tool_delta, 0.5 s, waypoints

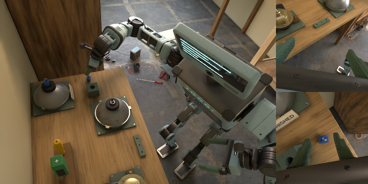R -205 872 835, -43 90 0, 1 0 100, 48. L 328 745 316, -72 60 35, 47 5 88, 110. Base. Camera 1807, 7 78 62, 100 -9 0

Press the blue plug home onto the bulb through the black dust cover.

R494499513500500500500 L500500500500500500500 B500500500
